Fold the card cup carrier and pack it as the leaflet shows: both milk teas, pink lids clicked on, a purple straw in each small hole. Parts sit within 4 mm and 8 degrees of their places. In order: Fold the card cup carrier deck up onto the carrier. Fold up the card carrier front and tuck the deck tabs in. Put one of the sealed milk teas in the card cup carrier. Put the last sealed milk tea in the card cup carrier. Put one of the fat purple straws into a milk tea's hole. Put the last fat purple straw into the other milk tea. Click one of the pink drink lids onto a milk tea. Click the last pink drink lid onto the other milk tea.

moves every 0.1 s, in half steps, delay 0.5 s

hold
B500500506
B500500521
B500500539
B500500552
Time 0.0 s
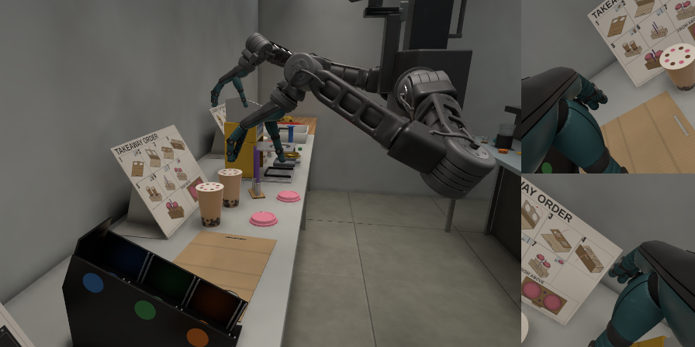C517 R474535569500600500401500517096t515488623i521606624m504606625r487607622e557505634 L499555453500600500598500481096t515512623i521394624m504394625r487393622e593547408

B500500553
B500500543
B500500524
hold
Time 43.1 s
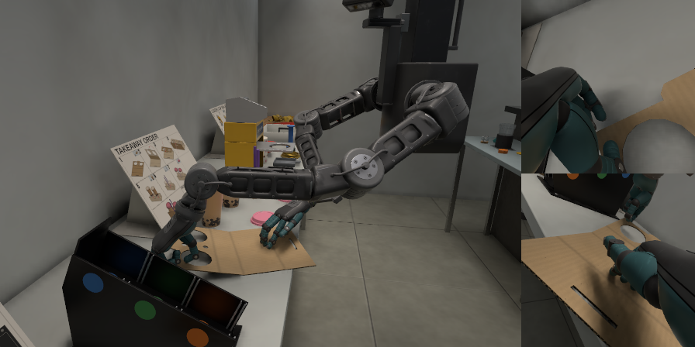C517 R519624472481595475420470447000t555602578i522609623m502607622r484604620e548557585 L453615428520598507592479532016t517475606i517431607m506457574r490460566e557562442

Ri499494501r495497500
Ri499494502r491500498 L505504503
Rm498484502r490502497 L509512504
Ri500492502r490502497 L514520504500502500500
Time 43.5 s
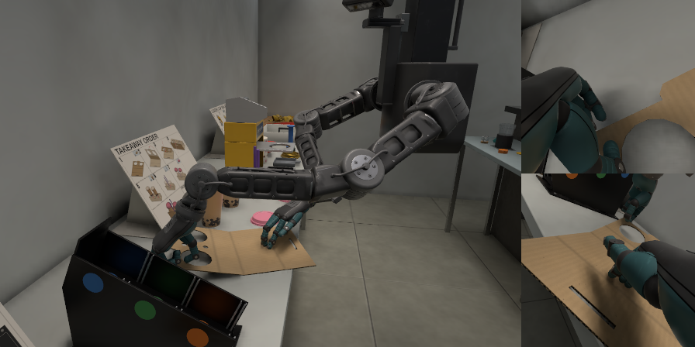C517 R519624472481595475420470447000t555602578i521604625m503606622r492604623e548557584 L453615428519598507592479532016t517475606i517431607m506457574r490460566e557562442

Ri501494502m498484502r495501498 L520522505
Ri501495501r503499501 L526514506
Ri502496501r507498502 L528506507499502506500
Ri502497501m498484501r507499502 L526500506496506514500
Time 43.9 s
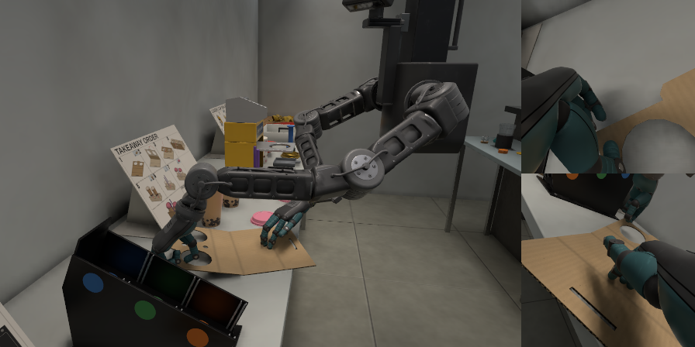C517 R519624471481595475421470447000t555602578i520602625m502606622r486603622e548557584 L453615428519598507592480533016t517475606i517431607m506457574r490460566e557562442

Rr504499501 L522496504494508522500
Ri501498501 L521492503491510529500i500501500
Rm497484502r502499501 L519490502491510533500i500502500
Ri500499500r502498501 L519490502491510533500
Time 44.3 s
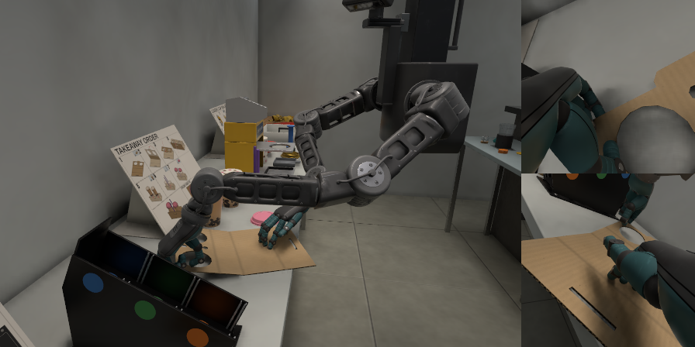C517 R519624471481595475421470447000t555602578i521602625m502605622r482604620e548557584 L457617429519598506593480532016t517475606i517431607m506457574r490460566e560566440

Ri499500500 L517492501492508531500i501504499
Ri499504498r501497501 L516492503493506530500i501503499
Ri500508497m498484501r500497501 L516492503494504531500t499498500i501505497m500500499r500500499
Rr499496500 L517494501494504532500t499495500i501508496m500500497r500500497e554514479
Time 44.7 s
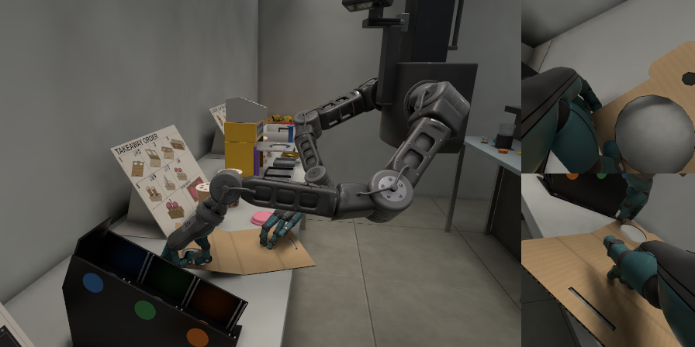C517 R519624471481595475421470447000t555602578i522602626m502605622r487604621e548557585 L459615429502600500597498526018t517475606i517429608m506456574r490460566e571573433

Ri501508497r498496500 L519496502494504532500t500492499i502511495
Ri501506498r497495500 L519496502494502532500t500491499i502513494m500500497r500500497
Ri500498501m498484502r497494500 L519498502494500532500m500500497r500500497
Ri500494502r497495501 L518500504493500534500t500494501m500500497
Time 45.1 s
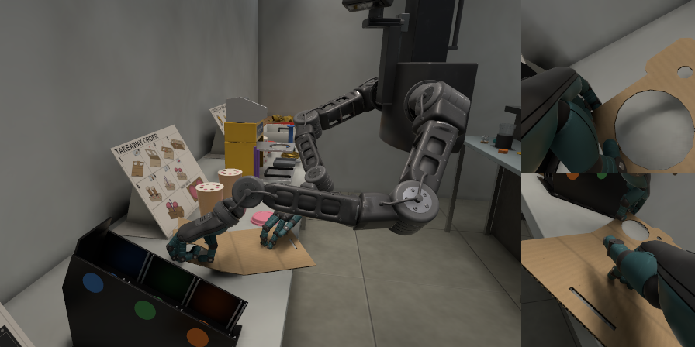C517 R519624471481595475421470447000t555602578i521602625m502605622r488604622e548557585 L461612429480598495596520520017t518475605i517428609m506456574r490460566e583577427

Rr498495502 L520504505493500534500t500496502i502511495m500500497r500500497
Rm498484501r500496503 L522504506493500534500t500497502m500500497r500499497
Ri500496501r501496503 L520506505494500531500i501510496m500500497
Ri499495502r502496503 L518506504494500526500t500500503i501509497m500500497r500499498
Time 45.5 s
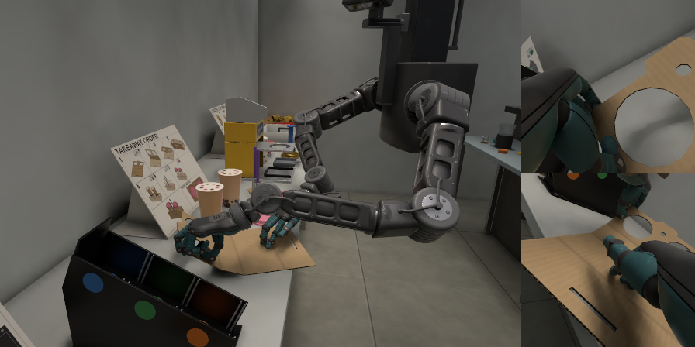C517 R519624471481595475421470447000t555602578i521610623m502605621r487603621e548557584 L462609430460591492589541518013t518470602i517429608m506456571r490460562e593580424

Ri499494502r502496502 L518500504499498506500t500502504i501507498m500500497r500499498
Ri499493502r502496502 L520490505504498486500t500503504i501506498
Ri498494502r502495500 L522482504507496472500t500504503i501504498r500499500
Rr501496499 L525480507507496466500t500504502i500503498m500500502r500500502
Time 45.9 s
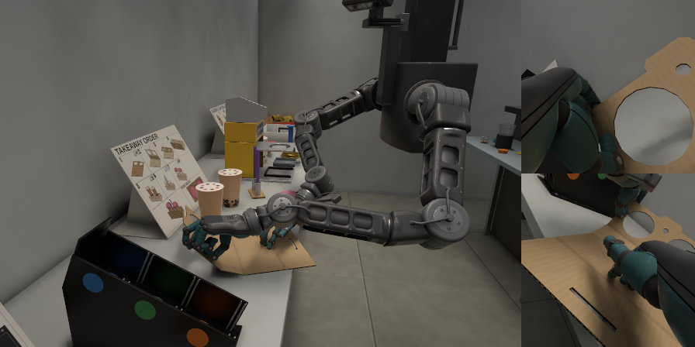C517 R519624471481595476421470447000t555602578i521604625m501604622r486603622e548557584 L465606430441580488578560515011t518469602i517429608m506456567r490459559e602587428

Ri498496501r501500498 L529478509508496464500t500505501i500501499m500501506r500501505
Ri498500500r500500498 L531474510508496464500m500500508r500501505
Ri499506498r499501498 L536470513509496467500i500503498m500500508r500501506e480456468
Ri499508497m499486502r499501500 L541466513509496467500i500506497m500499508r500501505
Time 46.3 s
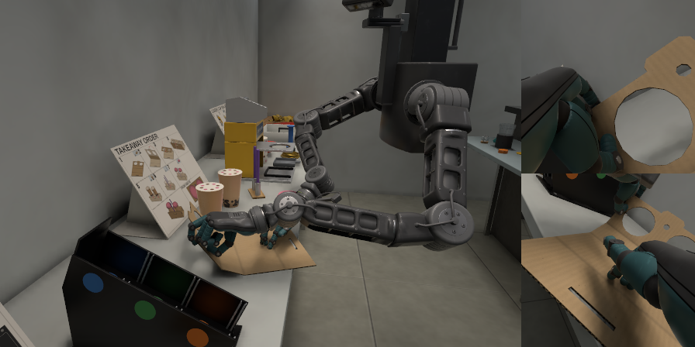C517 R519623471481595476421470447000t555602578i521601626m501602621r488603623e548557584 L467604431441580488579560516011t518470605i517430609m506456564r490458556e605589430

Ri500508497 L547466513510498465500i501509495m500499508r500501504
Ri501507497r500500502 L550466515510498465500i501512494m500498507
Ri501497501r501499502 L557470516508498469500i502515493m500496506
Ri501494502r501498503 L561476516507498472500i502519492m500495507
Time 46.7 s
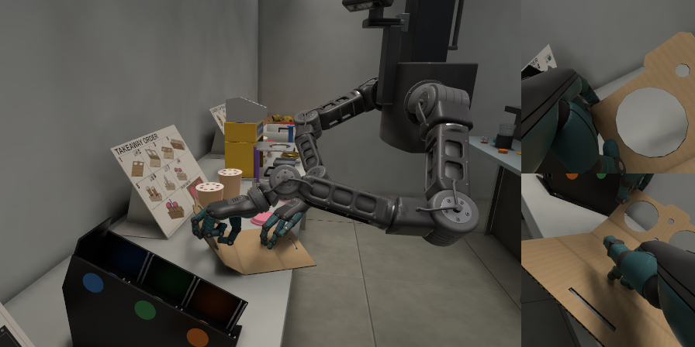C517 R519624471481595475421470447000t555602578i520602625m500603621r488602621e548557584 L473599432463593491590538522018t517475606i517425610m506458569r490459561e601580421

Ri500494502 L553484514506498478500i503522491m499495507
Ri500499500r500496502 L538488509505498485500i504525489m499494507
Ri501504499r500495500 L523496507504500491500i504527488
Ri501508497r499497499 Li503518490m499493506
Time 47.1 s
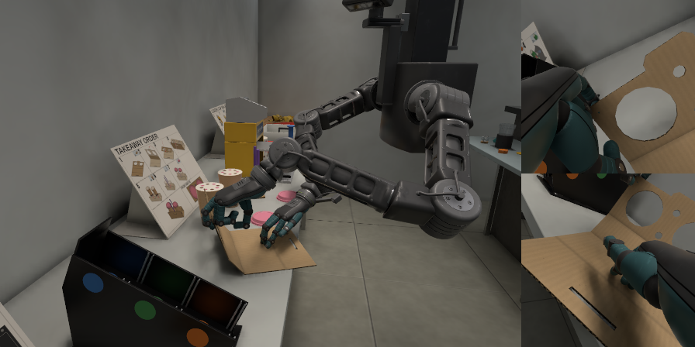C517 R519624472481595476421470447000t555602578i521610623m501603620r487604621e548557584 L483593435486599496596515526021t518476606i516419611m507461573r490460566e598573417

Rr499500498 Li501509495m499495504
Ri501505498r499500498 L505508504i501505498m499495503
Ri500498501 L505506504501500498500i499499501m500500498
Ri499496501r500499499 Li499496503m500504495
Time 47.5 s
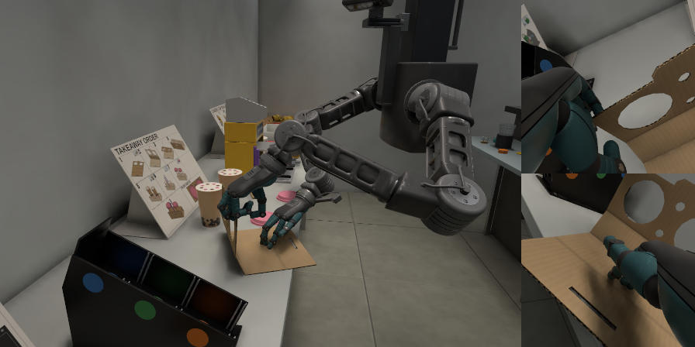C517 R519624471481595476420470447000t555602578i521602625m501602621r488603623e548557584 L492589436498600499596502528015t518476606i518434605m507457577r490460566e598570414

Ri499496501r501500501 L501504503499502502500t500496501i498495507m500504494
Ri499497501 L501506503498506508500t500496500i498494507m500503496
Ri500495502 L502504501498506510500t500495500i499495505
Ri500494502r501500501 L504504502t500495500
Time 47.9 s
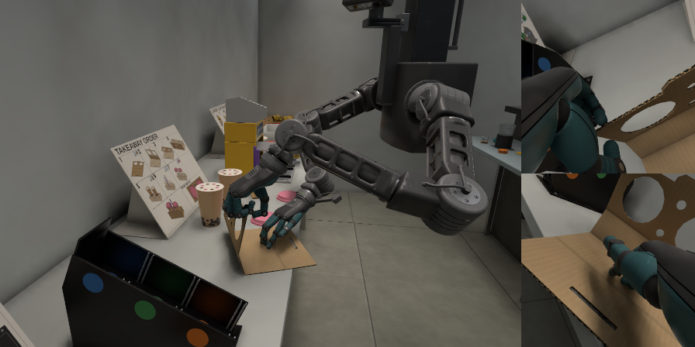C517 R519624472481595476421470447000t555602578i522607624m501603620r487603621e548557584 L493589437500600500596500527012t517475606i520444599m506452581r490460566e598569414

Ri500492502r501499501 Lt500495500
Ri499492502r501499502 Lt500495500
Ri499492502
Rr500499501
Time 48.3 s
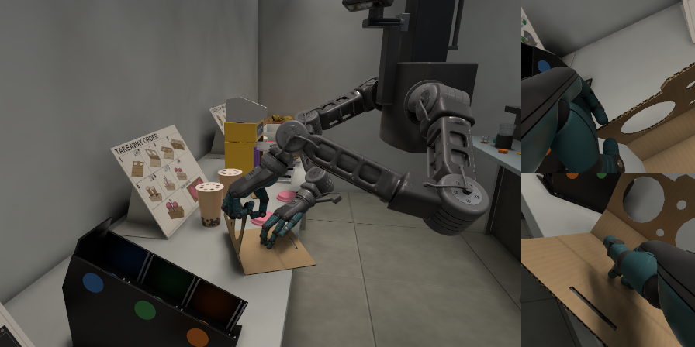C517 R519624471481595476421470447000t555602578i521604625m501603620r487603621e548557584 L492589437497600499597503525010t517472607i518438607m506456575r490460566e599569414

Rr500498500 Lt500499500
Ri500494501r500499498 Lt500503500i500501500
Rr499501498 L513508506500500504500t500500499i500503499m500501499r500500499
Ri500495501r499501497 L529512509498500510500t501496497i501507497m500500497r500500497
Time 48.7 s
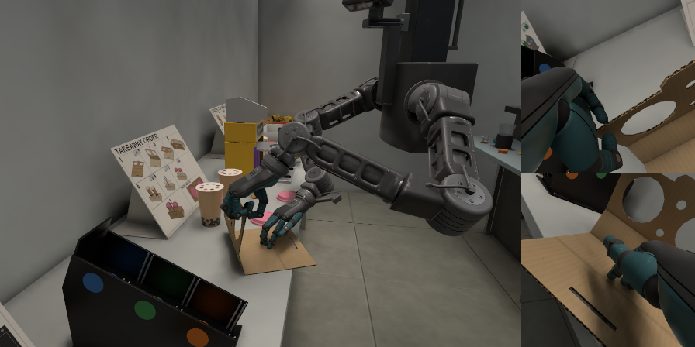C517 R519624471481595475421470447000t555602578i521602625m501602621r488603622e548557584 L492589436495600498597505524006t518466607i518436608m506456575r490460566e600569413

Ri500496501 L547518513497500516500t501492496i501509496
Ri499497501r501500500 L560524517493500523500t501492496i501508497m500500497r500500497
Ri499494502r501500502 L566534520493500528500m500500497r500500497
Ri499492502 L568544521493500530500t500495498i500503500m500500497r500500497
Ri500493502 L562552518493500528500m500500497r500500497
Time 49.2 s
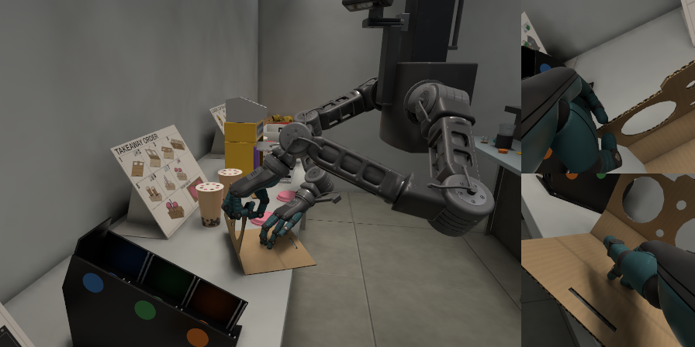C517 R518624471481595475421470447000t555602578i521601625m501601621r487603621e548557584 L493589437493600498597507524004t518466606i518437607m506456574r490460566e601570413

Ri500495501 L552560516493500528500m500500497r500499497
Ri500496501 L534560512494500522500t501494498m500500497
Ri500497501 L514550507t501493497m500500497r500499497
Rr500499500 L501534503498500504500
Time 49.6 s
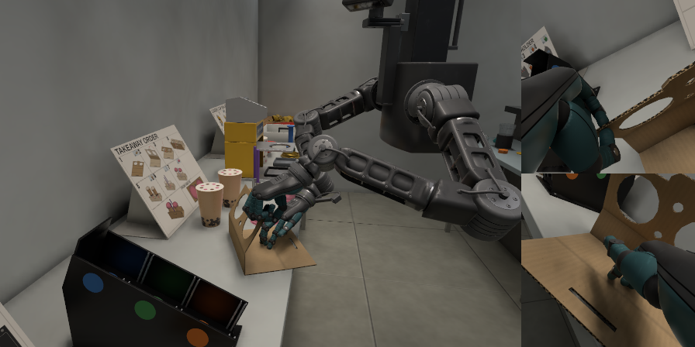C517 R519624471481595475421470447000t555602578i521602626m500601621r487604621e548557584 L503593439476597494594524524000t518462604i519444604m506455569r490460562e617571412

Ri501496501r501498500 L496520503t501491495m500500498r500499498e497502501
Rr501497501
Ri501501500r501497501
Ri501508497r501497501
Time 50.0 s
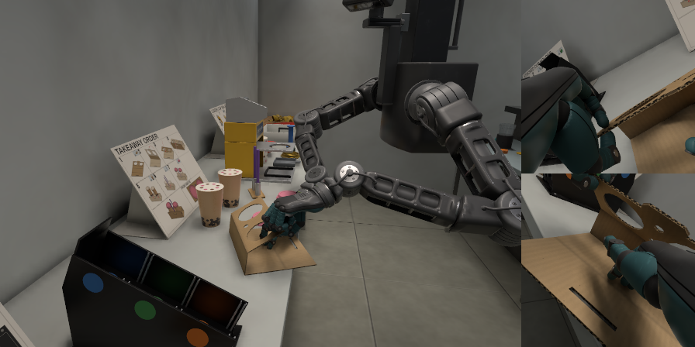C517 R519624471481595475421470447000t555602578i521602625m500602621r487604621e548557584 L511602441460591490588542522000t518464606i519444604m506455566r490459558e637580420

R504518511e504508502 Lt501490493i500502501r500499500
R500504509i500508497e505514504
R506492512e503514512
R522486515i499499500r500500499
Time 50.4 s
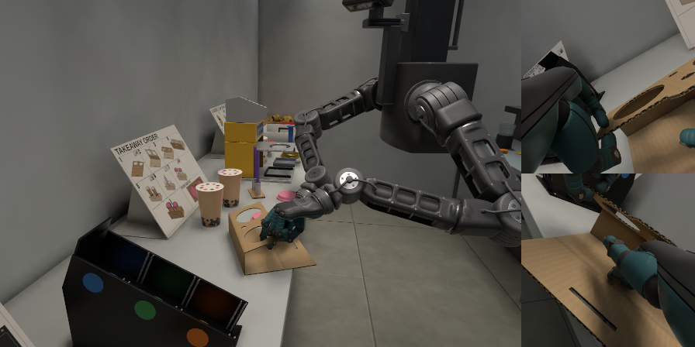C517 R519624471481595475420470447000t555602578i521601626m500602621r488603622e548557584 L510604441458590489588543522000t518465607i519444603m506455563r490458556e638581421

R542482520i499495502r500503499
R554476526502500496500
R552462531503500493500i500499500
R532440535507502486500e478456532 Lt501490493i500503502
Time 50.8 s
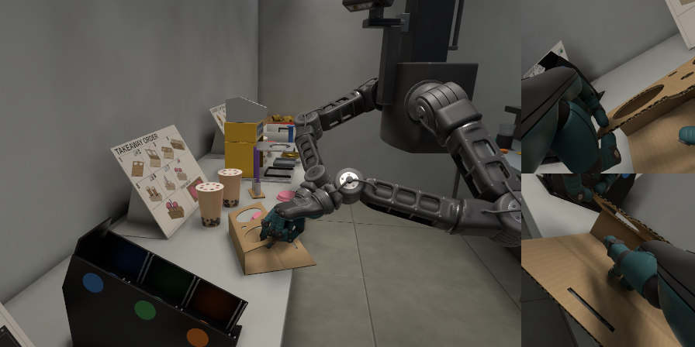C517 R518623472481595476420471447000t555602578i522607624m500598622r488600622e548559585 L510604441458590489588543522000t518464606i519443603m506455563r490457556e638581421

R504422533509502480500 L502512501499500502500
R481412531512504475500 L500526500499500506500
R458422524514506471500 L502540501498500508500
R431444510514506471500 L500544500498500510500i500502503
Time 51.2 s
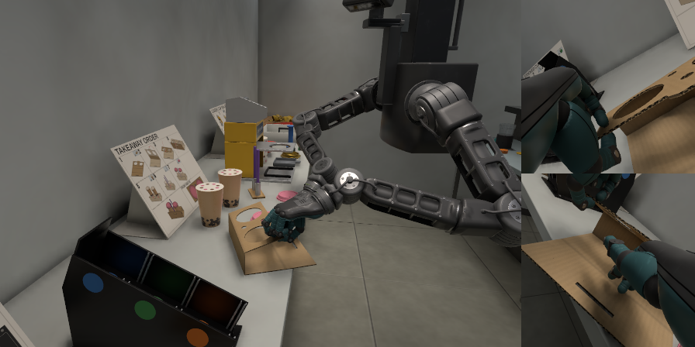C517 R527619476484596478420474447000t555602578i521603625m500589623r487602622e547559589 L510604441458590490588543522000t518464606i519443603m506455563r490457556e638581421

R416468496511506472500 L500534500497500507500
R417484488509506476500 L497520501
R433494488506506483500 Lt500489494i500504502
R453498491505504489500 L500508500
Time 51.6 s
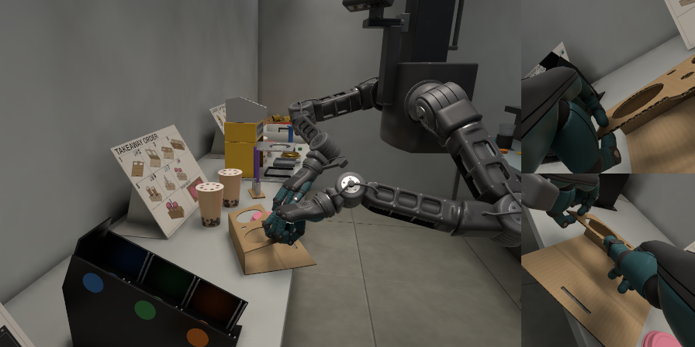C517 R528603483498599484416490447000t555602578i521603625m500588623r487602622e543549595 L510607441455589489586546522000t518465606i519443603m506455563r490457556e639582423

R472500498503502495500
R489500499
hold
hold
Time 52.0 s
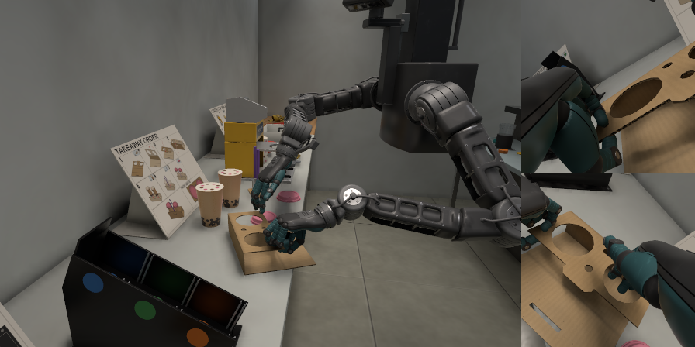C517 R512597482516598492413510451000t555602578i521603625m500588623r487602622e542542590 L510611441451586488584551521001t518466607i519444602m506455563r490457556e643586429

hold
hold
R499516502
R501534503
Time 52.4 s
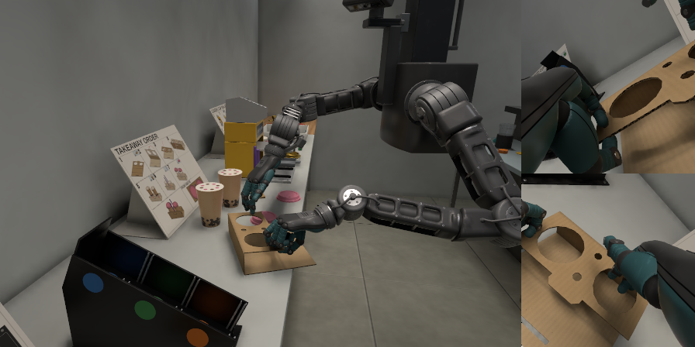C517 R507597482519598493413514452000t555602578i521603625m500588623r487602622e543541586 L510611441451586488584550521001t518466608i519444602m506455563r490457556e642586429

R504550502
R505554498501498498500
R507554494
R506550492500500500500
R507542490e511528490
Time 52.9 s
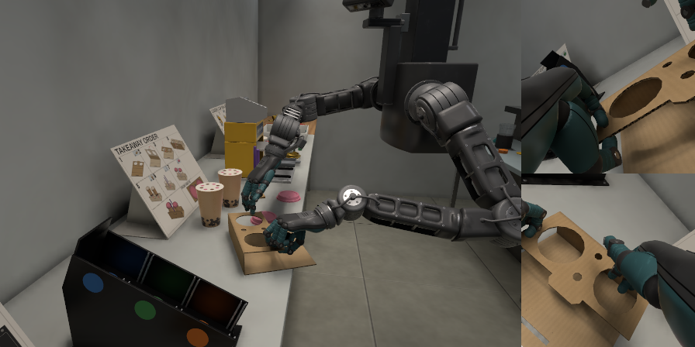C517 R507597482519598493413513452000t555602578i521603625m500588623r487602622e543541586 L510611441451586488584550521001t518466608i519444602m506455563r490457556e642586429

R505536494e512534493
R505530498e512534499
R506528505e509530504
R506524510
